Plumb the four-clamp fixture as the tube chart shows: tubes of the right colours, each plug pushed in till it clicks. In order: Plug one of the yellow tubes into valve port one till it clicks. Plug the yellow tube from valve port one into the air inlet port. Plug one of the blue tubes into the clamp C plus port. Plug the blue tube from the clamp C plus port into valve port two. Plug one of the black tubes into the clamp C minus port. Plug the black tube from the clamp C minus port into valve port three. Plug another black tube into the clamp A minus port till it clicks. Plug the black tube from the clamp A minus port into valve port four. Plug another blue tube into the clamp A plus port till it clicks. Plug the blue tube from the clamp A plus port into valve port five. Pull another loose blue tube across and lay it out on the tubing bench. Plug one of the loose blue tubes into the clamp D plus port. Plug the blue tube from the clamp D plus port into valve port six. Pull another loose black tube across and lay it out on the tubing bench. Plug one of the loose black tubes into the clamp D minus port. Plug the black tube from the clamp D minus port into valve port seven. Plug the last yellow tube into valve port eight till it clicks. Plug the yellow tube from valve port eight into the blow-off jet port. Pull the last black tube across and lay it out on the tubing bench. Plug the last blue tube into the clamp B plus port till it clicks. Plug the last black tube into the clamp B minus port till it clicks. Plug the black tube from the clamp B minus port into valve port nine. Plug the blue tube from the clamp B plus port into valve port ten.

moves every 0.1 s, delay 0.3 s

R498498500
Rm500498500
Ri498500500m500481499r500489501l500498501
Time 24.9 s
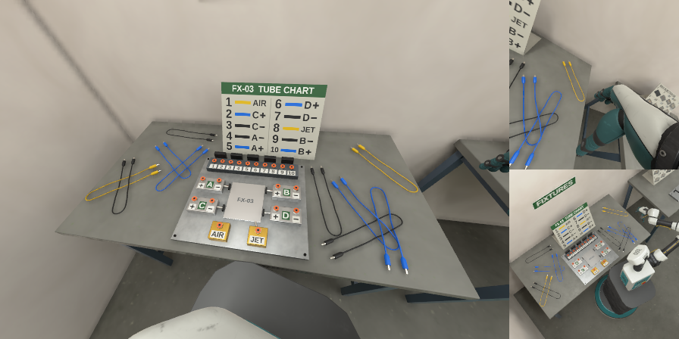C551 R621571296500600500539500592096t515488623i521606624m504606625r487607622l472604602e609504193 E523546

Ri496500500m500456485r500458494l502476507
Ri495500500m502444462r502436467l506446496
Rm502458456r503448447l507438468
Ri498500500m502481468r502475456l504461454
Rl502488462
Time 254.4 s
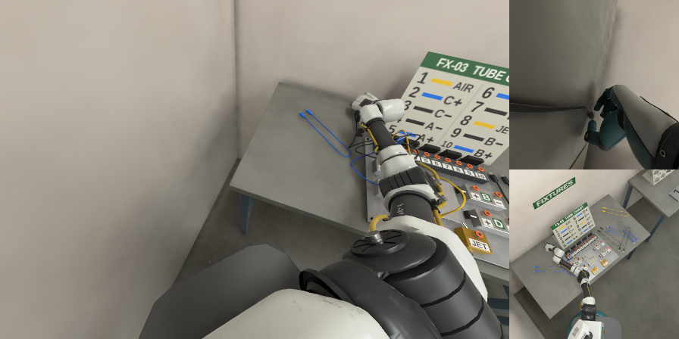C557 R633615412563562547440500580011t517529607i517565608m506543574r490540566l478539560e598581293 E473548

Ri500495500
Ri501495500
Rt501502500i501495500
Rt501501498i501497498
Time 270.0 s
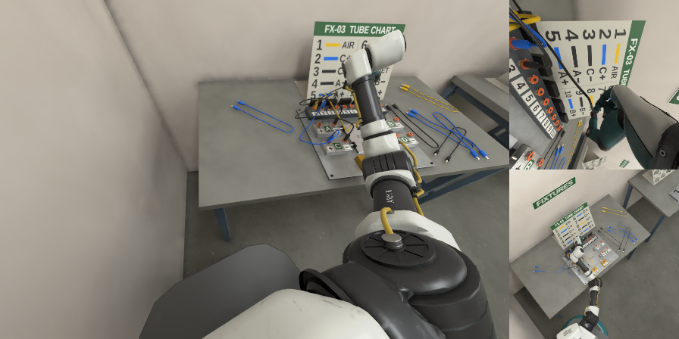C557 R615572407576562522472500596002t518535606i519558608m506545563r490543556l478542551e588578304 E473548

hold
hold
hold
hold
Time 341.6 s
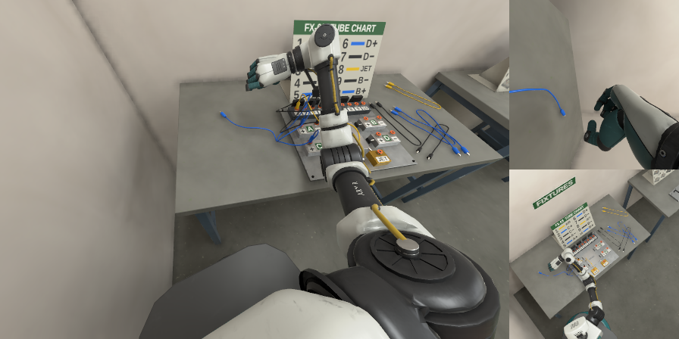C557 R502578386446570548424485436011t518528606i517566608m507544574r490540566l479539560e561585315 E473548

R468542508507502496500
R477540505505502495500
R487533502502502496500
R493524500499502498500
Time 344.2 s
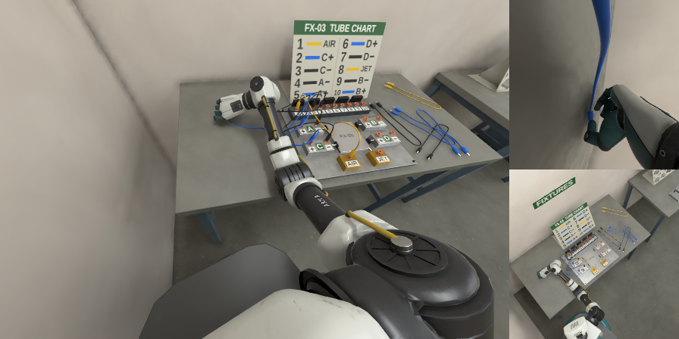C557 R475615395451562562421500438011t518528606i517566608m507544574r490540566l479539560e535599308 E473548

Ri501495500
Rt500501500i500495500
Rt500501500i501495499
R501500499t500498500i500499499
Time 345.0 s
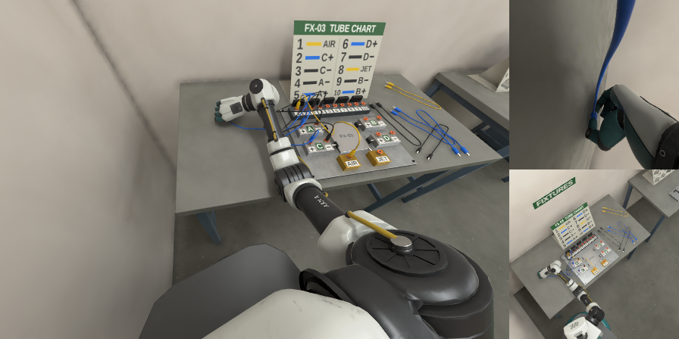C557 R475616395451561562421500438004t517532606i519558608m507544574r490540566l479539560e535600307 E473548

R500482499t500505497i501495497m500500497r500500497l501501497
R500482499m500500497r500500497
R499488499i501494497m500500497r500500497l500500498
Rm500500497r500500497l500500498
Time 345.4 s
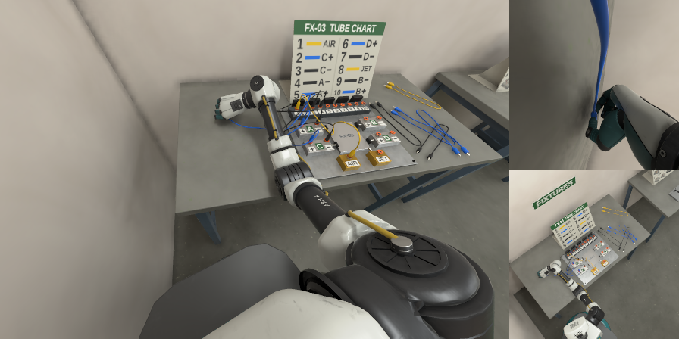C557 R475613395452562562421500438002t518534606i518558607m507544570r490540563l479539557e535599308 E473548

hold
R500498498m500500497r500501498l500501498
hold
hold
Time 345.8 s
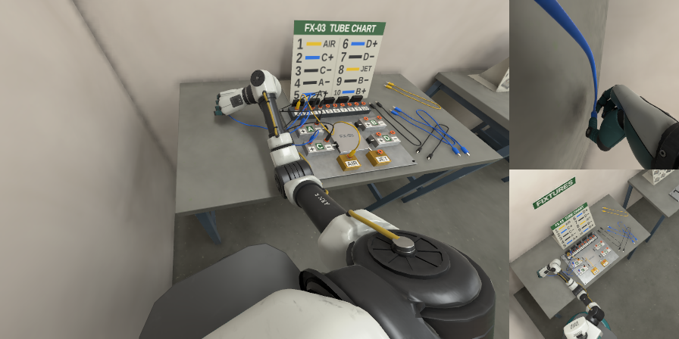C557 R475609395452562562421500438002t518534606i518558607m507544566r491540559l479540553e535598309 E473548

Rm500501498r499501499l500501499
R500491499
R502479499
R507463500r500501499l500501499
R514450500
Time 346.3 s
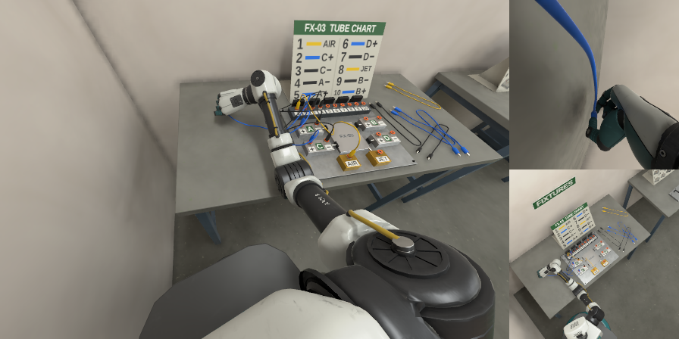C557 R475608395452562562421500438002t518534606i518558607m507545563r490541557l478541552e535598309 E473548

R521442501500506500500
R528440502500514500500
R535449503500522500500t500505497r500501499
R543458505500527500500
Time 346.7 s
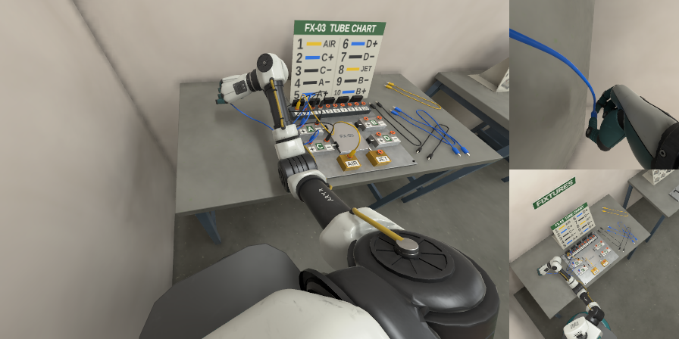C557 R481590396453561564420501441002t518534606i518558607m507545563r490542556l478542551e539592313 E473548

R549472506500530500500
R554483507500531500500t500507496i502492496
R555492506500532500500t500509495i502490495
R555496506500531500500t500510494i502489494
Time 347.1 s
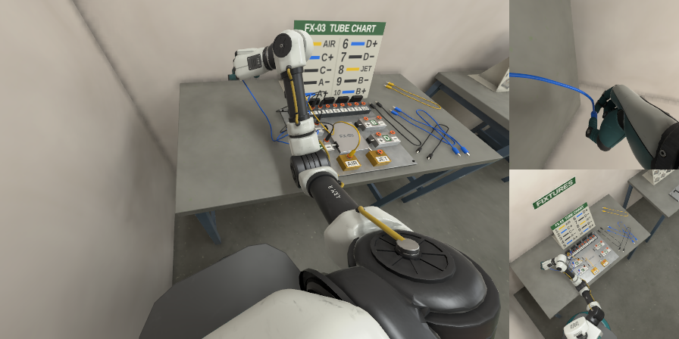C557 R499573399478562576404500472002t518534606i518558607m507545563r490543556l478542551e548592313 E473548

R555498507501532499500t501512494i502488493
R556498507501532499500t502513492i503486491
R554498507500532500500t501513492
R555498507500532500500t501515492i501484491
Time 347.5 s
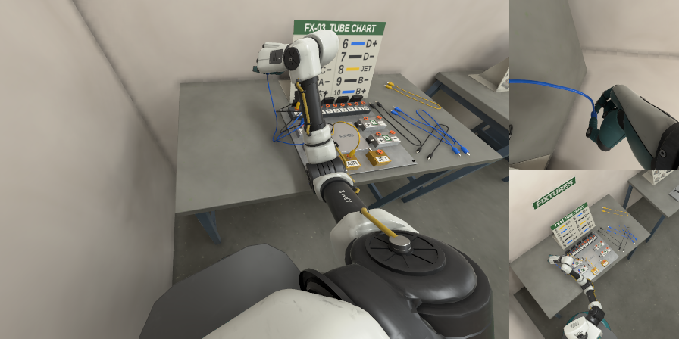C557 R520572402508562578401500511002t518534606i518558608m507545563r490543556l478542551e557594310 E473548

R553500506499532500500
R551499506498531500500
R547498506494529504500
R542499505490526510500
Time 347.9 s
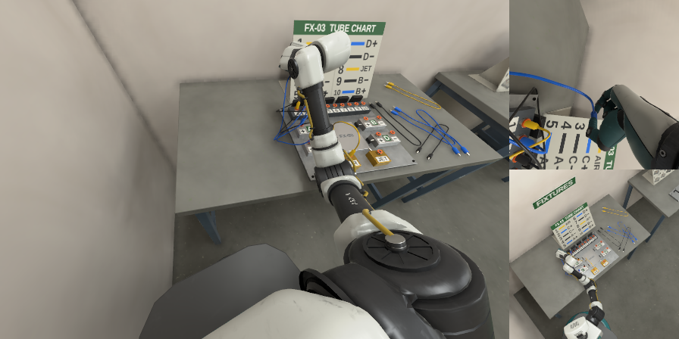C557 R544571405541562567415500553002t518534606i519558608m507545563r490543556l478542551e563594308 E473548

R536500504488523516500
R532500504487521519500
R528500503487518522500
R524501502489517523500t503514492i502486490
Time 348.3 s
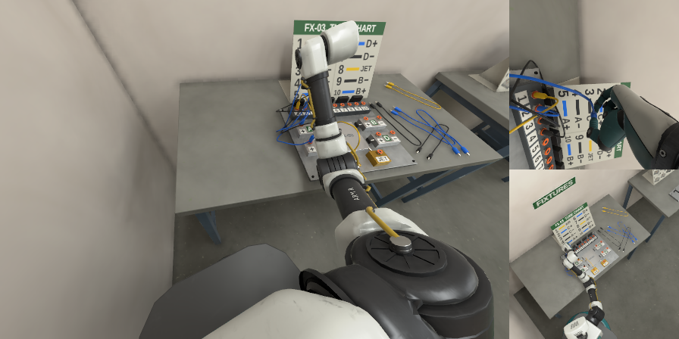C557 R563572406556573540441500581002t517534606i520557609m507545563r490543556l478542551e563590311 E473548

R522502501490516524500t503513493i502487491
R521502501491515526500t503511494i502488492
R519503501493515527500t502510495i502490494
R517504501495514527500t501511494i502489494
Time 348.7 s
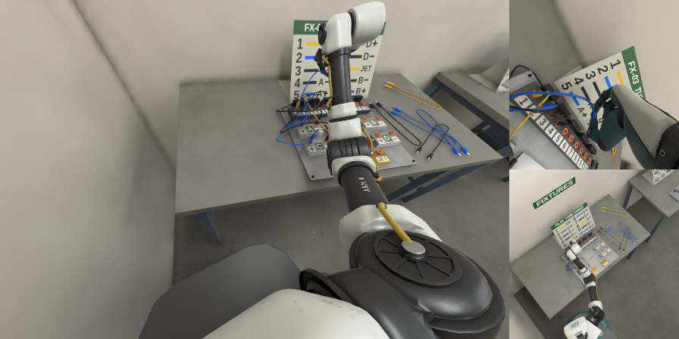C557 R574574407536592514465500594002t517534606i519557609m507545563r490543556l478542551e566579316 E473548

R516505500496514527500i502490494
R515506500497513528500t500508495i501492495
R513508499498513529500t500508496i501493496
R512508499500513529500t500509495i502491495
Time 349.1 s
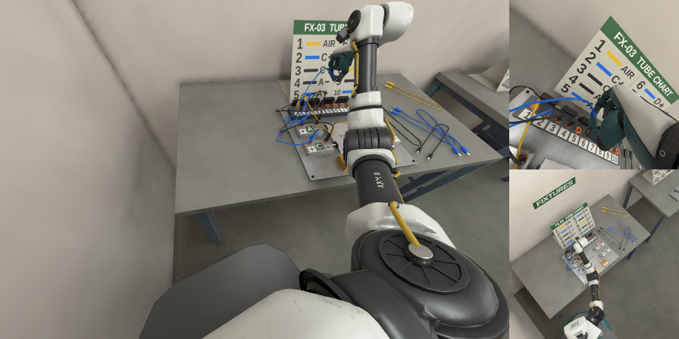C557 R580577407500600500485500599002t518534607i518557608m507545563r490543556l478542551e574571317 E473548

R511510499501513528500t500511494i502490494
R509512499502512529500t501512493i503488493
R507519498502509524500t501514492i503487492
R506528498502505516500t502515492i502485491
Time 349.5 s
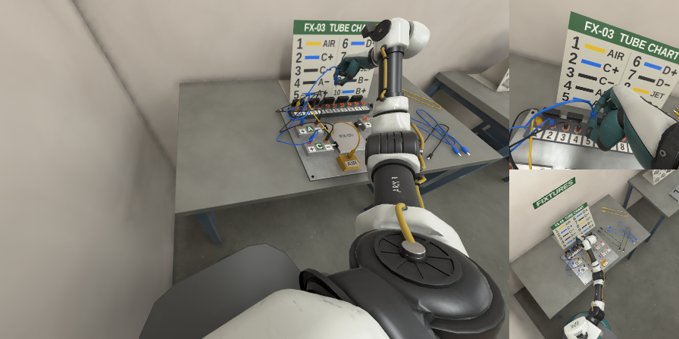C557 R584581408456590502505500600002t518534606i518557608m507545563r490543556l478542551e588568309 E473548

R504533499502502508500t503515492i499485490
R501530499t503512494i502488493
R499521498t502510495i502490494
R499510497500500500500t501508496i501493496
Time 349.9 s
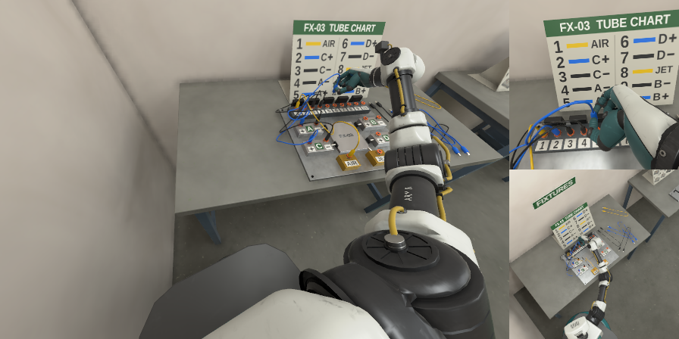C557 R586592409436576509514500599002t517534607i518557609m507545563r490543556l478542551e596570302 E473548

R500503497
hold
R499499498
hold
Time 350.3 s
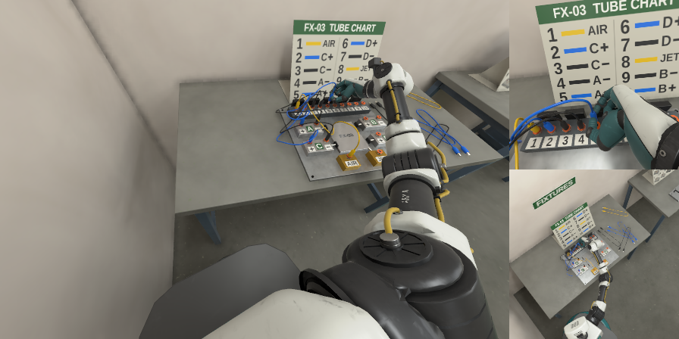C557 R586598408435575509514500599002t518534607i518557609m507545563r490543556l478542551e596571301 E473548

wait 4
R499497497
hold
R499497497
hold
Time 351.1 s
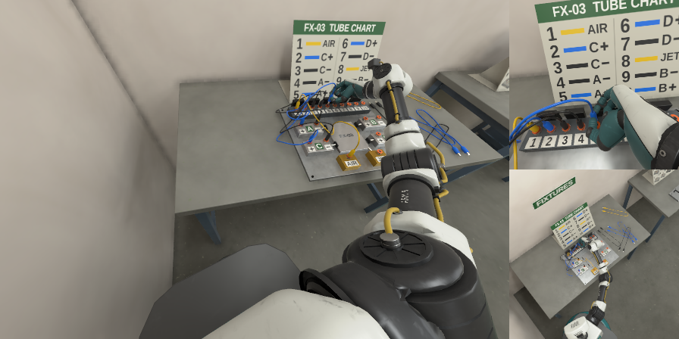C557 R586598409435576509514500599002t518534607i518557609m507545563r490543556l478542551e595572301 E473548

hold
R500499497501500501500
R501502497502500503500
R502503498503500505500
R502504498503500504500t501507496
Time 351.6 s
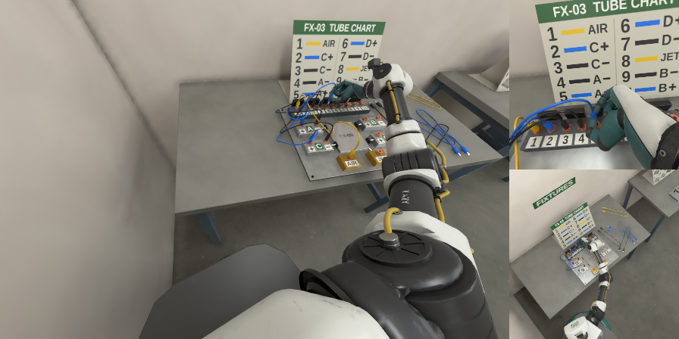C557 R586598408435575509514500599002t518534607i518557609m507545563r490543556l478542551e596572301 E473548

R501503498
R500502497
R499500498500501501500i501494496
R499500498
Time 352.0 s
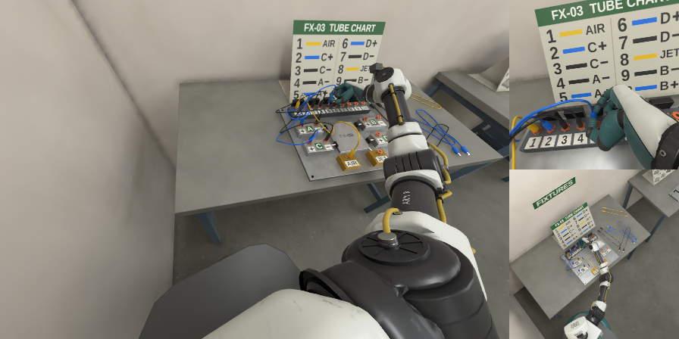C557 R587600408431572512514497599002t518534607i518557609m507545563r490543556l478542551e597572300 E473548

R499499497500500500500
R499499496
R499499497
R500500498i501493497
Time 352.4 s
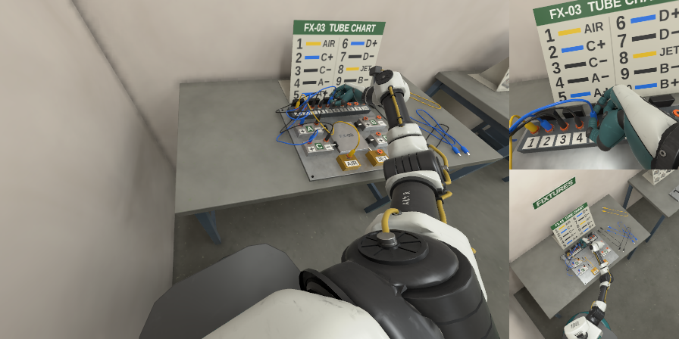C557 R587601409431571512515498599002t518534606i518557608m507545563r490543556l478542551e597572300 E473548

R499501498t501508496i502492496
R499501498t501510495i502490495
R499501498t500511494i502489494
R499501498t500512493i502488493
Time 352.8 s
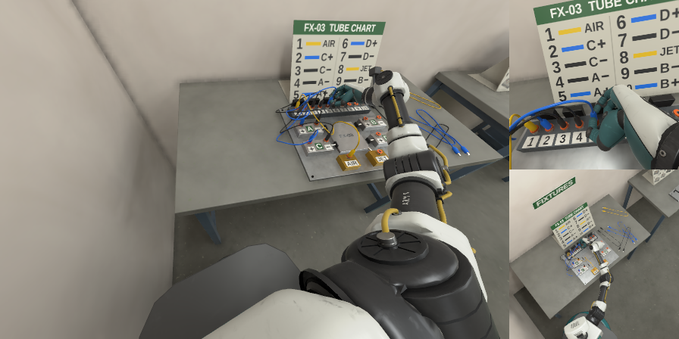C557 R587602408431571512514497599002t518534606i518557608m507545563r490543556l478542551e597572300 E473548

Rt501514492i503487492
Rt501514493
hold
hold
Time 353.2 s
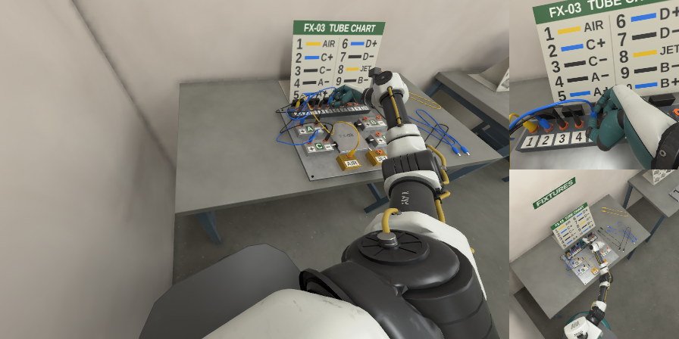C557 R587602409431571512514497599002t518534606i519557608m507545563r490543556l478542551e596572300 E473548

hold
R499501497t501516491i504484491
R499502497t502521487i505480486
R499505497t502522486i505479485
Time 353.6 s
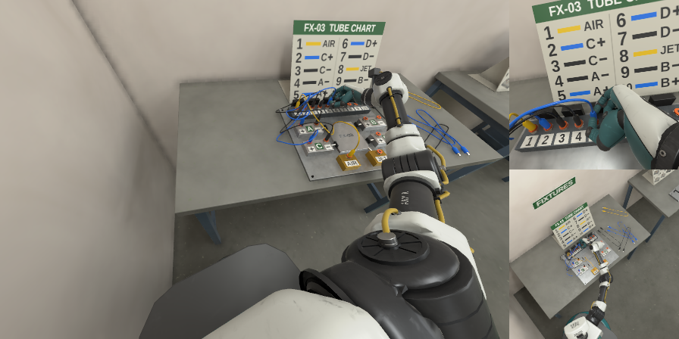C557 R587603409431571512514498599002t519534606i518557608m507545563r490543556l478542551e596573300 E473548

R499508498t502523486i505478485
R499510498
R499512497
R499512497
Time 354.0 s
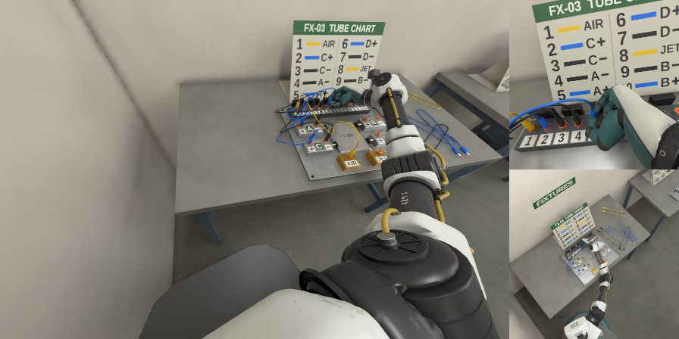C557 R588603409431571512514497599002t519534606i518557608m507545563r490543556l478542551e596573301 E473548

R499512498
hold
hold
R498513498
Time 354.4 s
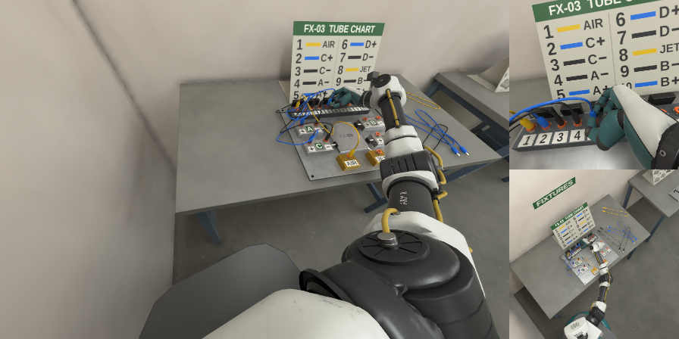C557 R588604409431571513515496599002t520534606i519557608m507545563r490543556l478542551e596573301 E473548

R498515498
hold
hold
R499506498499500500500t500518490i503483489
R499499497500500500500t500506497i501494497
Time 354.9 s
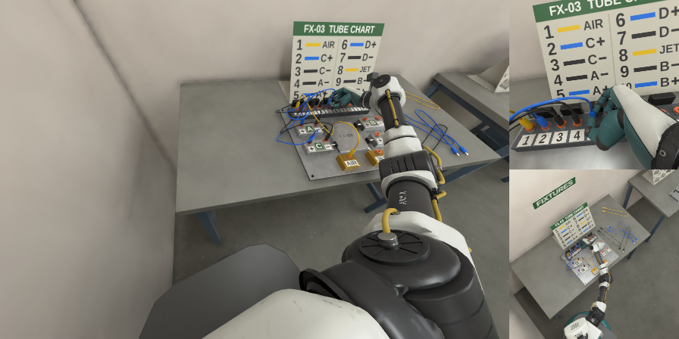C557 R588604410431571514515495599002t521534606i519557608m507545563r490543556l478542551e596574302 E473548

R499498497t500499500i500501500
R499497497t500496500i500503500
R498493498498500495500t500496501i500504500
R497488498497501490500
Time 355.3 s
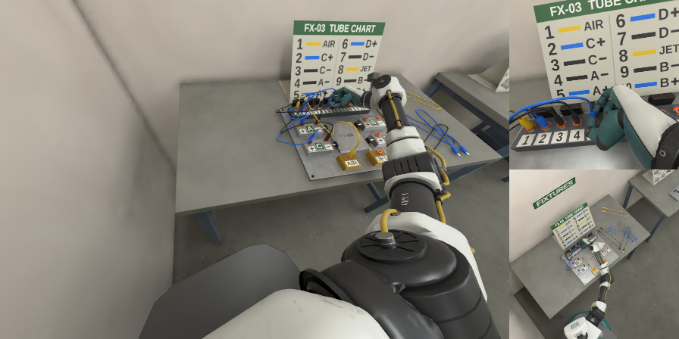C557 R588604409431571514515494599002t521534606i519557608m507545563r490543556l478542551e598573299 E473548

R496485498496501487500t499500500i499503500m500499502r500499502l500499501
R498486497496500487500t498501500m500499506r500498504l500498504
R497487498496500487500t498501499m500500507r500498507l501497504
R498488499496500487500t498501500m500500506l501498505
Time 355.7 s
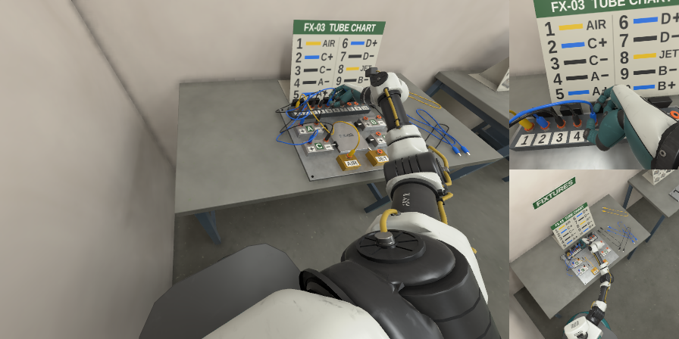C557 R588601408440579512515497599008t521530607i519561608m507545563r490543556l478542551e597573299 E473548

R498491499497500492500m499500506l500500503
R499495498499500497500r500500502l500500503
Rr500500502
Rr500500502
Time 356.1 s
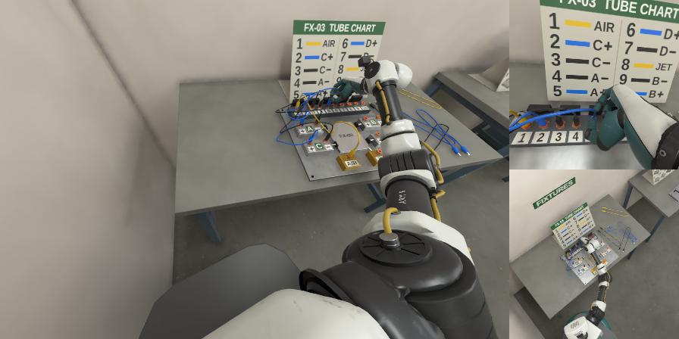C557 R587598408453588507514500599007t518531607i518563608m507544571r490541563l479539556e594573302 E473548

R499498498m500500501r500500502l501500502
Rt499505500i500494500
R500499498
hold
R500499498i501494499
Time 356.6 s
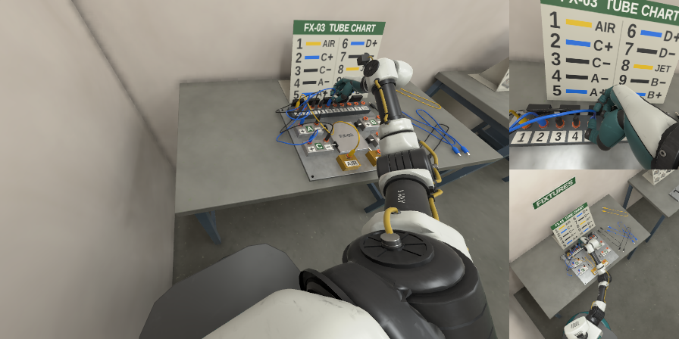C557 R588598408454588507515500599006t518532607i518563608m506544574r490540565l479539559e594573302 E473548

Ri501494499
Rt501496499
Rt500496499i500495499
R500499498
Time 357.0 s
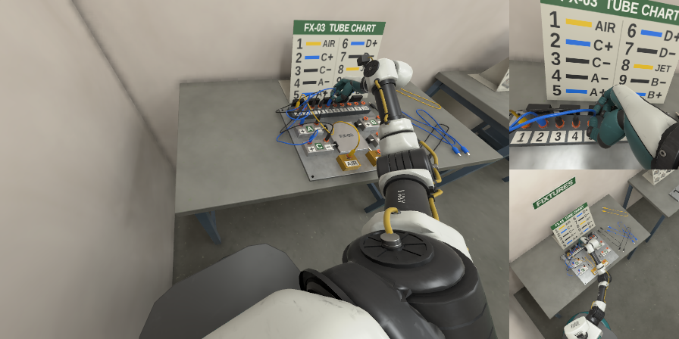C557 R588598408454588507514500599000t517537607i519556608m506544574r490541566l479539560e594573302 E473548

R500499498t500499500i501496499
R499500498t501503499i501497498
R499501498t501512495i502490493m500500498r500500498l500500498
R499503498t500504500i500497499m500500501r500500501l499500500
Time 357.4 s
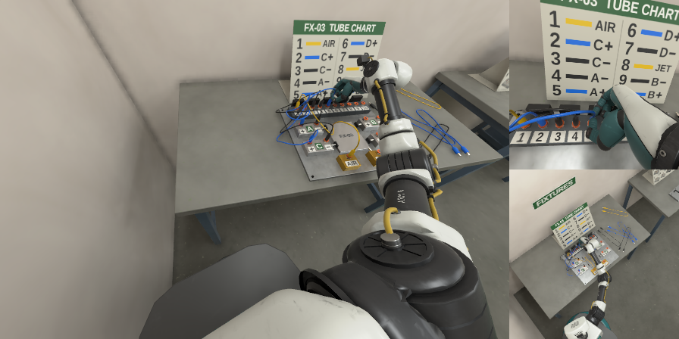C557 R588598408454588507514500599000t517533606i519551608m506544574r490541566l479539560e594573302 E473548

R499504498t500502500r500500501
R499505498t501511495i502490494m500500499r500500499l500500499
R499508498t502519489i504484488m500500497r500500497l501501497
R499510499t503522486i505481485
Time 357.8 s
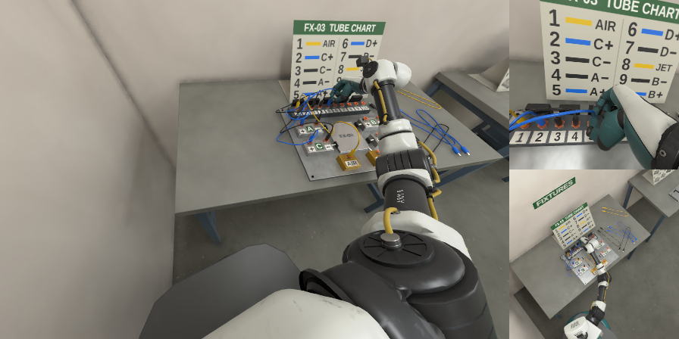C557 R588599409453588507515499599000t518536606i520550607m506544574r490540565l478539559e594574302 E473548

R499511499m500500497r500500497l501501497
R499510499m500500497r500500497
R499511499m500500497l500500498
Rm500500497r500500497l500500498
